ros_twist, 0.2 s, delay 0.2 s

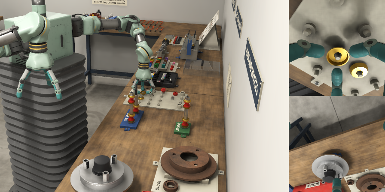R 383 -368 284, 0 0 -100, 55 84 0, 142, tips 0 -82 147, 71 41 147, -71 41 147. L 400 364 14, 0 0 -100, 100 4 0, 41, tips 0 29 132, 24 -14 133, -24 -14 132. Base. Camera 1246 -1190 776, -43 81 -40, 87 49 3

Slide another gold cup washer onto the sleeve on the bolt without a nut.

right_twist: {linear: {x: 0.000, y: 0.000, z: 0.000}, angular: {x: 0.00, y: 0.00, z: 0.00}}
right_gripper: {position: 0.142}
right_thumb: {thumb_x: 0.000, thumb_y: 0.000, thumb_z: 0.000}
right_index: {index_x: 0.000, index_y: 0.000, index_z: 0.000}
right_middle: {middle_x: 0.000, middle_y: 0.000, middle_z: 0.000}
left_twist: {linear: {x: 0.000, y: -0.003, z: -0.001}, angular: {x: 0.00, y: 0.00, z: 0.00}}
left_gripper: {position: 0.041}
left_thumb: {thumb_x: 0.000, thumb_y: 0.000, thumb_z: 0.000}
left_index: {index_x: 0.000, index_y: 0.000, index_z: 0.000}
left_middle: {middle_x: 0.000, middle_y: 0.000, middle_z: 0.000}
cmd_vel: {linear: {x: 0.000, y: 0.000}, angular: {z: 0.00}}
